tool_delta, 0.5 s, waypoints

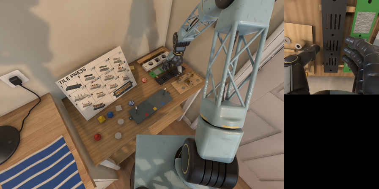R 222 793 686, -1 100 0, -59 -1 81, 63, tips 0 -44 176, 30 42 178, 0 42 178, -30 42 178. Base. Head 1 59. Camera 1646, 0 85 52, 100 0 0

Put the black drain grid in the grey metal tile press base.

R499500525500500500501t500499500i500500500m500500500r500500500
